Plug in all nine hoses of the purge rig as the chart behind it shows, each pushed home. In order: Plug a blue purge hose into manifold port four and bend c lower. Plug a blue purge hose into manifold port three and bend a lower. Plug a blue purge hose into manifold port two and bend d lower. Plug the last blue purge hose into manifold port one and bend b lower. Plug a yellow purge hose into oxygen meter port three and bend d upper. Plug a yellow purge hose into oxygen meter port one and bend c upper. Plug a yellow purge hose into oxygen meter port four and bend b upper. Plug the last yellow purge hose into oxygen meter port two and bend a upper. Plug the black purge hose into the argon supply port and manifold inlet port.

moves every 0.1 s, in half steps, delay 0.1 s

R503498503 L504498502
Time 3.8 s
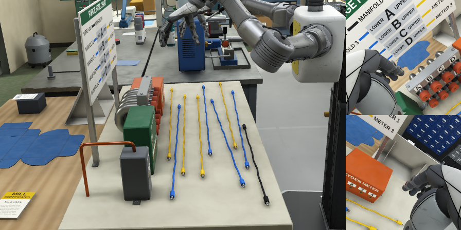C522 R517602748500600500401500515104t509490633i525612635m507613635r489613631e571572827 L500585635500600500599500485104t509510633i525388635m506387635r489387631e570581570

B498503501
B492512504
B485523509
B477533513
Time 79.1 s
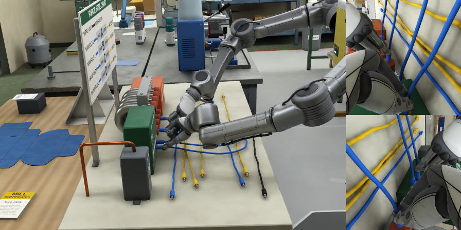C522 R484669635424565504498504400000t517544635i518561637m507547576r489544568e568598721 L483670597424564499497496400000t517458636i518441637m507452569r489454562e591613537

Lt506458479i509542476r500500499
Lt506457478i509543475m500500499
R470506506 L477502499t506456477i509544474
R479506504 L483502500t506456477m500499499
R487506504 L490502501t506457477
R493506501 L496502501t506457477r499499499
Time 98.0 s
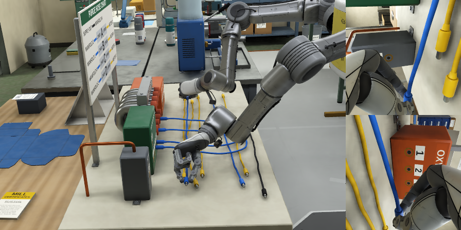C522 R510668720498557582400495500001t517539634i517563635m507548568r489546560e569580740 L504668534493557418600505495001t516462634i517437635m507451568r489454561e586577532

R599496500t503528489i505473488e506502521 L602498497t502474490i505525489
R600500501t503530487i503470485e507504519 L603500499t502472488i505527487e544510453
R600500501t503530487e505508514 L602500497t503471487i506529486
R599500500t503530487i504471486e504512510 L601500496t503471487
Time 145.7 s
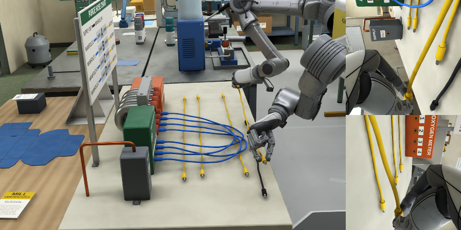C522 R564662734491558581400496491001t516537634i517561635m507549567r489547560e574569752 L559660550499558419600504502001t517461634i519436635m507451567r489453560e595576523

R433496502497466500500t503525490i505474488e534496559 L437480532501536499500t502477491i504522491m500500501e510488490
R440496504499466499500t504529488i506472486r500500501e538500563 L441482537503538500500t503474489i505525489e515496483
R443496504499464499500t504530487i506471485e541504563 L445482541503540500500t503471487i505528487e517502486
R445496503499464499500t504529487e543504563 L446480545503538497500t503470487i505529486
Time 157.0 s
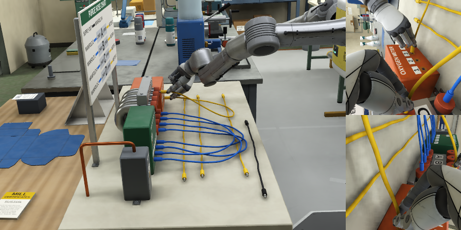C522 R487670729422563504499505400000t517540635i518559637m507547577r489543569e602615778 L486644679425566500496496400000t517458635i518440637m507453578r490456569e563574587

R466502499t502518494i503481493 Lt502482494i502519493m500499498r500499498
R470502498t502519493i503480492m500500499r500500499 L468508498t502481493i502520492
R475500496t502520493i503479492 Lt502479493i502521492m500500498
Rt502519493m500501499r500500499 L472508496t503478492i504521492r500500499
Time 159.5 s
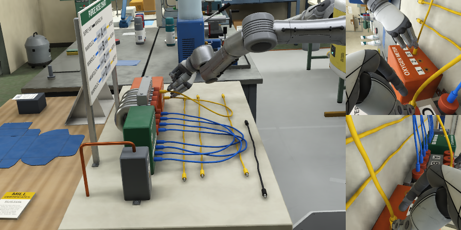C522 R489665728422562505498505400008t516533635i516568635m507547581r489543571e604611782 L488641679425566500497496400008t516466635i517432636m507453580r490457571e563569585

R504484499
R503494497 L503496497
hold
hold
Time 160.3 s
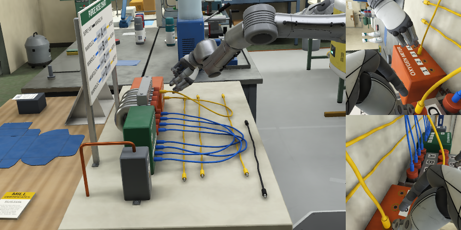C522 R492661728422562508493504400007t516534634i517567635m507547581r489543571e606605786 L490636679425566496502496400007t516466634i517433636m507453580r490457572e564563585

R520486492499524501500 L521490499500476503500
R519492491500522500500 L517492500500476503500
R517492492500520500500 L516494499501478501500
R519492493499524501500e454410460 L516494499501476501500e501500513
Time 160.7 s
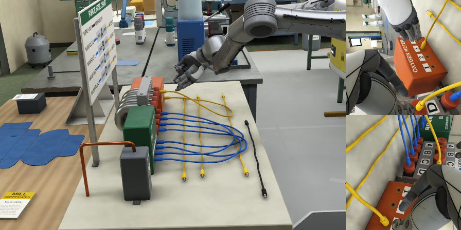C522 R496659728424561521475503403007t516534634i517567635m507547581r489543571e600583786 L495634679426565483520497402007t516466634i517433636m507453580r490457572e565558589

R520496495499532501500e457430455 L518494499500468503500e500492544
R518498502500538500500e463454458 L520498489498464504500e502488545
R517500506501538501500e475486471 L516502471500464506500e501496527
R515502508501538501500e482508481 L513508444501462504500e500502506
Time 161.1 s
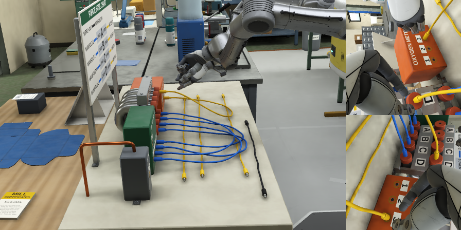C522 R499657728430561537454500411007t516534634i517567635m507547581r489543571e592567778 L498633677430564467541498409007t516466634i517433636m507453580r490457572e565556596

R511502506501536501500e485520487 L508512421500462503500
R510502507501534501500e488526490 L503514404500466503500
R507504510501532501500e488524490 L502516397498468504500
R504504513501528501500 L500516395497472503500
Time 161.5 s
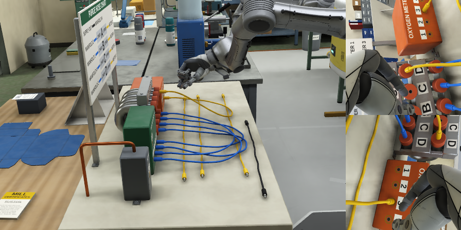C522 R502657731442560555431500427007t516534634i517567635m507547581r489543571e589569775 L500636661440563450564500423007t516466634i517433636m507453580r490457572e565556593

R502502514501526501500 L497514395499474501500
R502502514501524501500 L499516394499476501500e503514451
R501502513500522503500 L496516394499476501500e506508453
R500500514500522503500 L496518394499478501500e507510452
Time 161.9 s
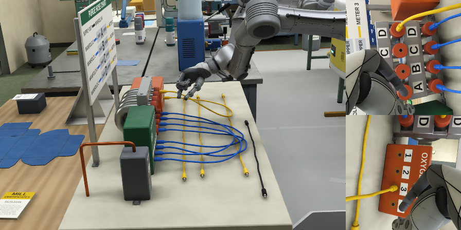C522 R502658735454560566418499443007t516534634i517567635m507547581r489543571e587571772 L500639638450561439578501438007t516466634i517433636m507453580r490457572e565558581

R498500516501522501500 L497518395499478501500e508512451
R497502514501520501500 L496518397500478503500e508516454
R500502514501520501500 L496522397499478501500e510518452
R498502516501522501500 L496524397499478501500e510518458
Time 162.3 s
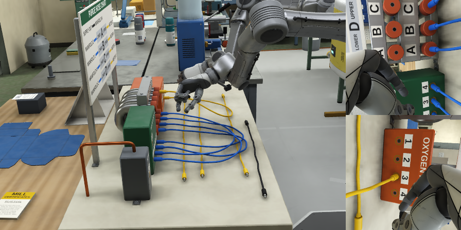C522 R502659740466559573409498459007t516534634i517567635m507547581r489543571e584573769 L499644612462560430589502454007t516466634i517433636m507453580r490457572e568561567

R498506516501524501500 L496526397497478503500e510520463
R498506516501524501500 L494528398497476503500e509522466
R498508516501524501500 L494532401499476501500e508528471
R498510516500524503500 L496538402499476501500e505536476
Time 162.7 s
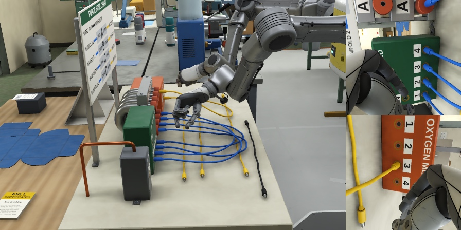C522 R502661744477559578404498473007t516534634i517567635m507547581r489543571e582575766 L498650592472559424595503467007t516466634i517433636m507453580r490457572e570563560

R498510516501524504500 L496542405498474504500
R500512514503524503500 L495542414497476503500e508558473
R500514511501522501500 L498542428499478501500e506558478
R498510510500518500500 L499536443499482501500
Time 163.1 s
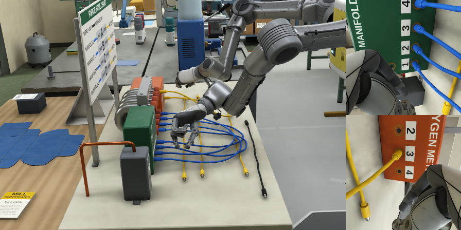C522 R501664748493558581400496494007t516534634i517567635m507547581r489543571e578581760 L497660569488558419599504488007t516466634i517433636m507453580r490457572e573575552

R500508508500514500500 L498526460499486501500
R501506504501508501500 L501516477499492501500
hold
R503498500
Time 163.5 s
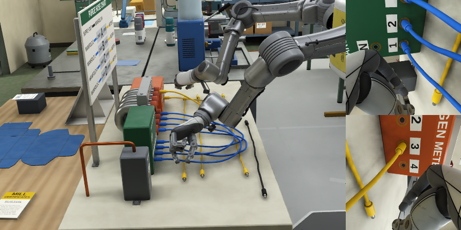C522 R501666749500558582400495503007t516534634i517567635m507547581r489543571e577583758 L497666561495557418600504497007t516466634i517433636m507453580r490457572e573579552

R503498500500500500500
R503498500
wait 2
R501498501 L501498504
hold
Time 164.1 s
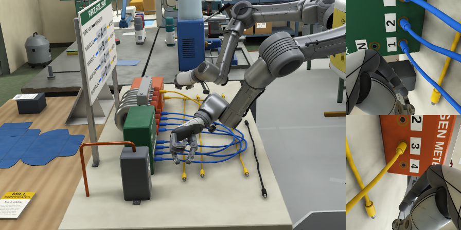C522 R501666749500557582400495503007t516534634i517567635m507547581r489543571e577583758 L497666561495557418600504497007t516466634i517433636m507453580r490457572e573579552

R503498503
hold
hold
R503506497t500498500i500502500 L503506500500498500500t500501500i500499499
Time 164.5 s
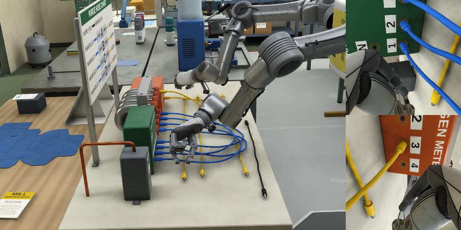C522 R501666749500557582400495503007t516534634i517567635m507547581r489543571e577583759 L497666561495557418600504497007t516466634i517433636m507453580r490457572e573579552

R503516494 L504514499500496500500
R503524492e491522481 L504524499500494500500t500501500
R505530490e491524479 L506532500501494501500
R504534493e493530481 L506536500
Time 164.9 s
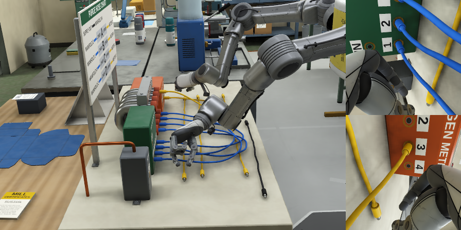C522 R501671748500557582400495503009t516532634i517569635m507547581r489543571e576587756 L498671561498557418600504500008t516467634i517432635m507453580r490457572e572584554

R503534497e495532483 L503534500
R503530500e495526483 L503528500
R501520499e497520489 L501520501500500500500
R503514500e497520491 L503516500i500499501
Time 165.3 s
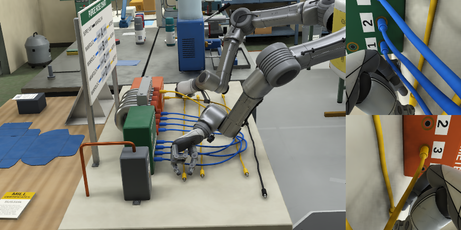C522 R502678747500557582400495503010t516532634i517569635m507547581r489543571e576591754 L498677561498558418600505501008t516467634i517432635m507453580r490457572e572589556

R501510501t501502500i500499500e500516494 L504512499t500499500
R501504501t501505500i500496500e499508493 Lt501495500i501504500
R503502503t501506500 L504504496i501506500
Rt501506500i500496500 Li501506500
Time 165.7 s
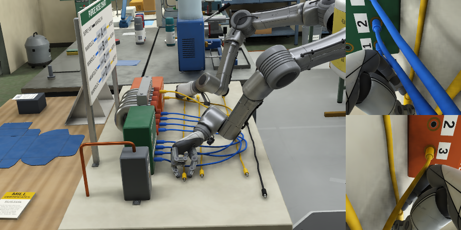C522 R502679747500557582400495503009t516532635i517568635m507547581r489543571e576592753 L498679561498558419600505502008t516466634i516431636m507453580r490457572e572590556

Rt501506499i500496500 Lt501496500i501506500
Rt501507499i500496500 Lt501496500i501507500
Rt501507499i500495500 Lt501495499i501507498
Rt501509498i501494498m500500499 Lt502482494i503520493m500500497r500500497
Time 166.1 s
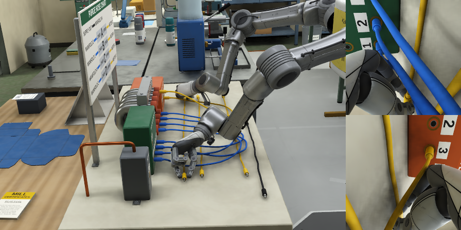C522 R502679748500557582400495503004t516535635i517563636m507547581r489543571e576592753 L498679561498558418600505502003t516463635i517436637m507453580r490457572e572590556

Rt502522493i503481493m500500497r500500497 Lt504470488i506530486
R503498503t504533486i506471486m500500496 L501496499t504466485i506533484m500500496r500500497
R501490501t504535485i506470485r500500497 L501488499t504466485m500500497r500500497
R503476500t504534485m500500497r500500497 L501476499t504467485m500500497r500500497
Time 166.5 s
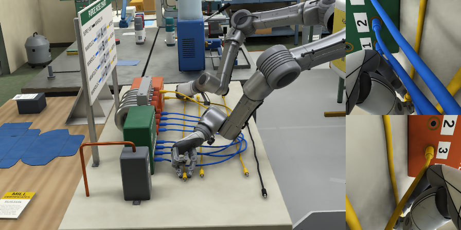C522 R502679748500557582400496503001t516537635i517561635m507548578r489543569e576592754 L498679561498558418600505501001t516462635i517439636m507453577r490457569e572590556

R504464499t503527490i504477490m500500497r500500497 L503466500t504467486m500500497r500500497
R504460499t502518494i503485494m500500497r500500497 L504460502t504467486m500500497r500500497e497476500
R501464499t502517495i502485495m500500497r500501497 L504462502t503474490i504525489m500500497r500499497e496474504
R503478500t502517494m500500497r500501497 L501476499t502483494i502517493m500500497r500499497e497490503
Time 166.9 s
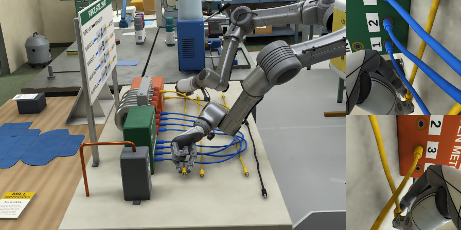C522 R502673747499557582400495503001t516538635i520562636m507548574r489543565e576588756 L498673561498558418600505501000t516462635i518439636m507452573r490457565e572585554

Rt502517494m500500497r500501497 Lt502484495i503516494m500500497r500499497e497500506
Rt502517494i501484494m500500497 Lt502483495m500500497
R500496500t501516495m500500497r500501498 L501496501t502483495m500499497r499499499
Rt502516495m500501497 Lt502483495i501517494r499498499
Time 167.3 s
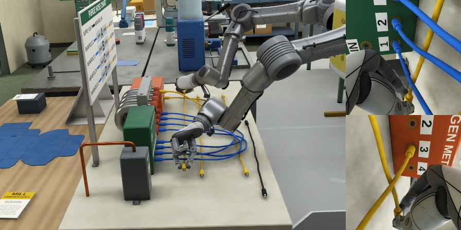C522 R502670747500557582400495503001t516538635i518563636m507548570r489545562e576586756 L498670561498558418600505501001t516462635i519438636m507452569r490455561e572582554

Rt501516495r500502499
Rt501517495 L504498499
Rt501517495
Rt501517494
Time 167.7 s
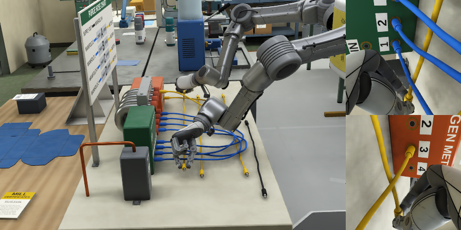C522 R502670747500557582400495503002t516538635i517562636m507549568r489547560e576586756 L498670561498558418600505501002t516463635i517438636m507451567r489454560e572582554

Rt501517494
Rt500517494
Rt500517495
Rt500517495
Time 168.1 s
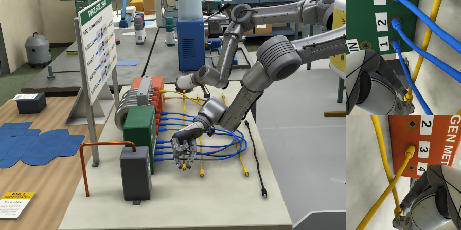C522 R502670747500557582400495503001t516538635i517563636m507549568r489547560e576586756 L498670561498558418600505501002t516463635i517438636m507451567r489454560e572582554

R506498500t500517495i503483494 L504496499
R520492501t500517494 L518492499
R538488500t499517494 L537488498
R558486500t499518494i503482493e508484517 L558486497
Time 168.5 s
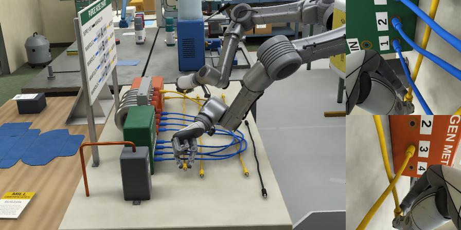C522 R503670747500557582400495503001t516538635i517563636m507549568r489547560e577585757 L499670561498557418600505501002t516462635i517438636m507451567r489454560e572582553

R574488499t500521492i504479491 L575488498t502482494i503519493
R589490498t500524491i504476490 L589492495t503478492i504522491
R602496497t500527489i504473488 L601496496t503475490i504525489e516494468
R605496497t501530487i502471486e516498526 L603496496t503473489i505527488e519496474
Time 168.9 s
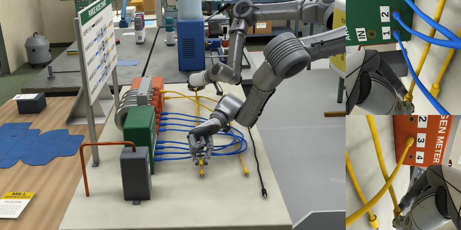C522 R521667747499558582400495502001t516538635i521562636m507549568r489547560e582582766 L517667561498558418600505501001t516462635i517438636m507451567r489454560e577578544

R605498500501504499500t501532486i503468484 L603498496t504470487i505530485e518502472
R606498499t501532486e505502506 L605500495t504468486i503533483e518506475
R608502497t501532486e519518523 L605502495t504468486e516510476
R606500499t501532486e523528528 L605500495t504468486e516514479
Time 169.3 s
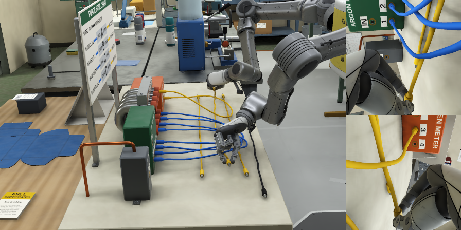C522 R544667746499558582400495503001t517539635i518562636m507549568r489547560e586583772 L540667561497558419600505500000t517461635i517438636m507451567r489454560e582579537

R603500502t501532486e519526520 L603498496t505468486e515520481
R593498500t501532486e510516510 L591496497t505468486e512520486
R579496499t501532486e484484483 L578496495t505468486e510516488
R559494499t501532486e463458458 L558494495t505468486e509512489
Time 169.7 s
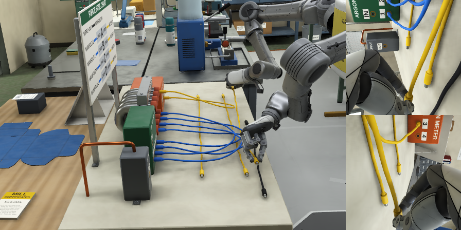C522 R563667745499558582400495503001t517539635i518562636m507549568r489547560e589586775 L558667560497558419600505501001t517461635i517438636m507451567r489454560e585581534

R541488497t501532486e463452455 L541490497499500499500t505468486e503504497
R513480499501500499500t500532486e478460474 L513480502499502499500t505468486
R484476501500496497500t500532486e495460491 L486470505499506499500t504475490i505526489e498486504
R459482500499488499500t500529488i505471486e504464504 L460468510501512499500t503478492i504522491e500458497
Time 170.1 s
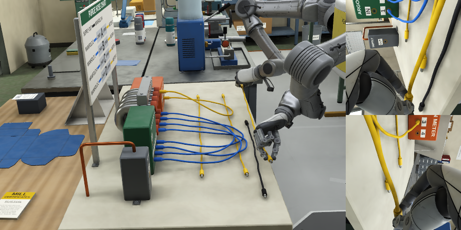C522 R571664745499557582400495502001t517539635i518562636m507549568r489547560e583578768 L566664560497558418600505500001t517461635i517438636m507451567r489454560e586581532

R441488498499480499500t498521492i503479491r500500499e516480520 L440468515503520497500t502484495i503517494e503450497
R431492497499472499500t498517494i503482493e529490536 L431472521503530497500t502483494i503519493e512464489
R431494497499466499500t498521492i503479491e536496543 L431480523501536499500t503479492i504522491e523488472
R434494494499462499500t498524491i501477490e540498545 L434482526504538499500t504476491i505525489e531502468
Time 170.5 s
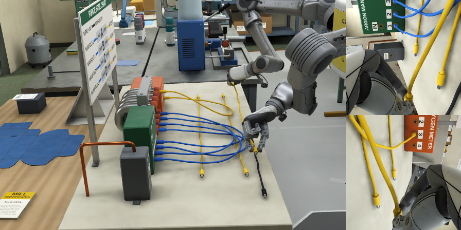C522 R559662744489558581401497489001t516538635i520562636m507549568r489547560e586573772 L554658563486559420599503485001t516462635i517438636m507451567r489454560e587573531

R437496491497460497500t499527489i503473488e541502544 L437484526504538499500t504473489i506528487e531498468
R437496488497460497500t500530487i506471485r500500501e543506542 L438480534504540499500t504470487i506530485e520490484
R437496488497460500500t500533485i506468483e540508539 L439478544503540497500t505467486i507533484
R438496487497462500500t500533485e536510535 L440472553503540497500t505467486
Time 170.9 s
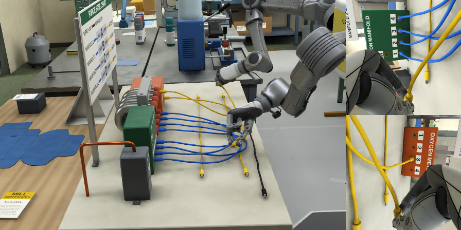C522 R543661742469559574408499462001t516538635i518562636m507549568r489547560e594573781 L539655570466560428591502458001t516462635i517438636m507451567r489453560e593572525

R440496483499462499500t500533485i506469484e532512531 L442468561503538497500t505467486
R440494477499460499500t499533486 L444466566503538497500t505468485
R440492474499460499500t499532486 L446462573503538497500t505468485
R443490471499462499500t499533486 L447460578503536497500t505468485
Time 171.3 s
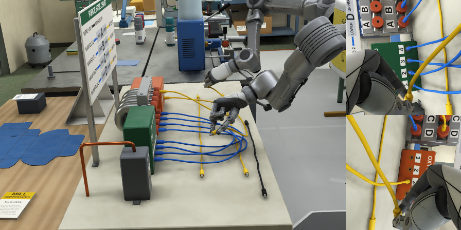C522 R527660737448560561424501435001t516538635i517561635m507549568r489547560e600574786 L523647585447562443573500432000t517461635i517438636m507451567r489453560e591564528

R448492472497466497500t499533485 L451460582503536497500t504468486e476472533
R454494469497468497500t499533485 L456460588503534497500t504469486e472470540
R457492466499468499500t499533485 L462460591502530496500t504469486i507533483
R457492466499470499500t499533485 L463466592500530497500t504469486
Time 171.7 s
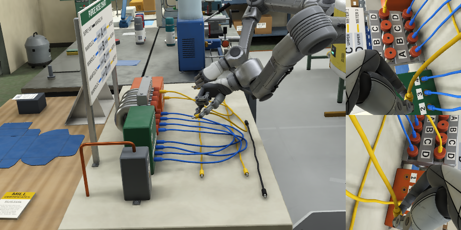C522 R515659729436562546443502418000t516538635i517561635m507549567r489547560e599572785 L511639604436564458553499415000t517461634i517438636m507451567r489453560e585557537

R459494465500472497500t498532486 L463474592501530499500t504469486
R459496465501470499500t498532486e482514484 L462482594500530497500t504468486e463494557
R457496463500470500500t498532486e483524485 L463490595500530497500t504468486e460500565
R460500463499472499500t498532486 L465494597501528499500t503474488i505524487e463508563
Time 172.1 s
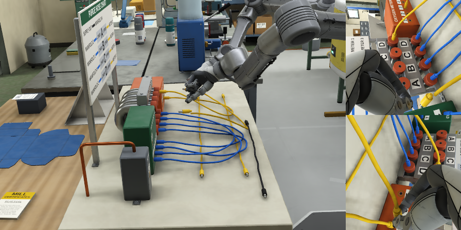C522 R506658722429562533460503408000t516538635i517561635m507549567r489547560e597573783 L503635623430565471536497407000t518456633i518446634m507451567r489453560e579555545

R461502465500472497500t498532486 L466498598503528497500t499503502i499495502m499502513r501503511
R461502462500472497500t498532486 L466500598500528497500t500500502i500499502
R463502464500474500500t498532486 L466502595500526497500t500498501
R468504467500478500500t497532486 L471502585501524499500t501489496i502510496m500499502r500500502
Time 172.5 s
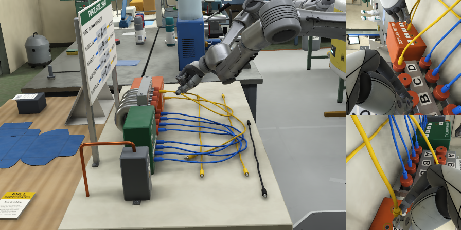C522 R496659714425563518480504402000t516538635i517561635m507549567r489547560e594582780 L495634645427567486515496401000t517457634i518442636m507454577r489457569e572557560

R475504474500482500500t497532486 L478504570500520500500t503476491i504523490m500500497r500500497
R485500481500488500500t497532486i506468484 L486502543500514500500t503477491
R496498490500494500500t497532485 L497498517t502488496i502512496m500500496r500500497
Rt496528488i505473487 Lt501497499i501504499m500500497r500500497
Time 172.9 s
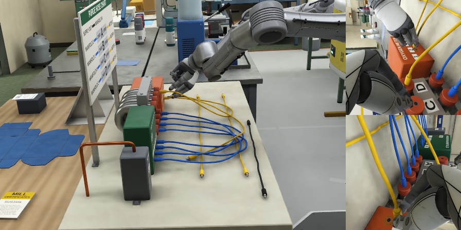C522 R490661708423564507494504400000t516538635i517561635m507549567r489547560e593594777 L489635662427568496501495400000t518454634i518444636m506453578r490457568e567560572

Rt494520493i503481492r500500499 Li501504499m501500497r500500497
Rt495516494i502485494 Lt500498498i500503498m501500497r500499497
Rt495516494 Lm500499498
Rt495517494i503484494 Lt501496498m500499500r500499500
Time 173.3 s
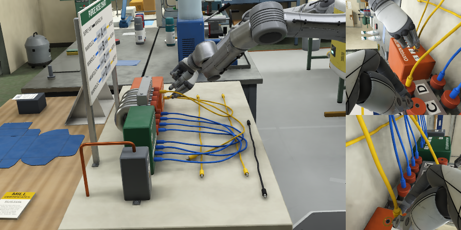C522 R490661708423564507495504400001t516537635i517561636m507549568r489547560e593594777 L489635662426568497500496400000t517457634i518445636m507453573r490456564e567560572

Rt496517494 Lt501496499i500499500m500500502r500500502
Rt496518494 Li500499500m500500503r500500503
Rt495518494r500500501
Rt495517494 Lm500500502r500500502
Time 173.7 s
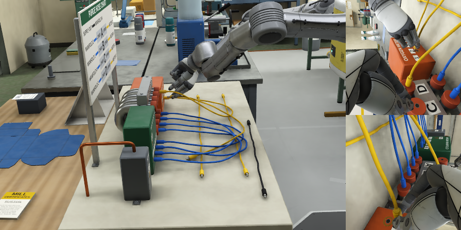C522 R490661708423564507495504400001t516537635i518561636m507549568r489547559e593594777 L489635662426568497500496400000t517458635i518446635m507453575r490456566e567560572

Rt495517494 Lt501496498i500498500m500500502r500501502
Rt495517494
Rt495517494
Rt495517494 Lt501495499i501500500
Rt495517494 Lt501494498m500500498r500499499
Rt495517494i502485494 L509494497t501495499i500499500
Rt495517494 L520486498501498501500t500501499i499493501m500501500r499500500
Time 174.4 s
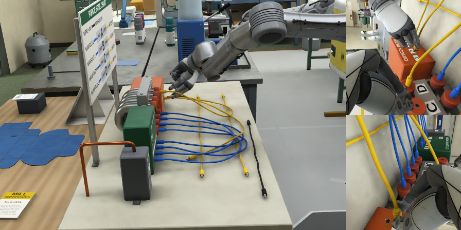C522 R490661708423564507495504400002t516537635i518561636m507549568r489547560e593594777 L489635662426568497500496400000t517458634i519446635m507453576r490456568e567560571

Rt495517494 L537480495501496504500t499509499i498486501m500500503r500501502
Rt496517494 L553482489504494507500t498512499i498482501m500500504r500501503
Rt496517494 L556492472505492509500t498510500i498487499r500500503
Rt496517494 L543510440504492507500t499505501
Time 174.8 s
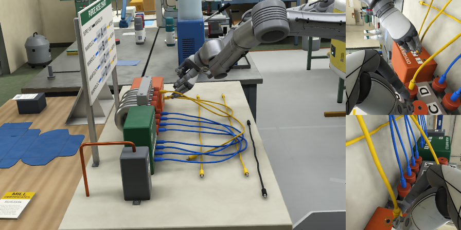C522 R490661708423564507495504400002t516537635i517561635m507549568r489547560e593594777 L496632661425566496503497400005t516465633i518435637m507453579r489457570e569559567

Rt496517494 L526524417504494504500t500500501i499499500
Rt496517494 L517530407504494504500e529544426
Rt496517494 L511530407501496504500
Rt496517494 L508532407501496504500t500499500
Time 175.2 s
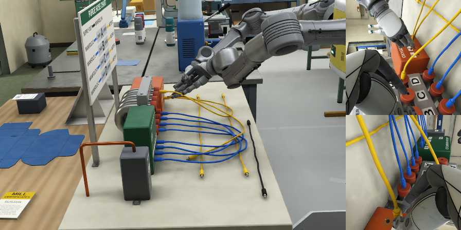C522 R490661707423564507495504400001t516537635i517561635m507549568r489547560e593594777 L503637643422562494509501400012t515469634i516429636m507453580r489456571e576568546

Rt496517494 L508534410503496503500t500499500
Rt496517494 L508540413501496504500
Rt496517494 L505546415501496504500t500499500
Rt496517494 L507554420501496504500
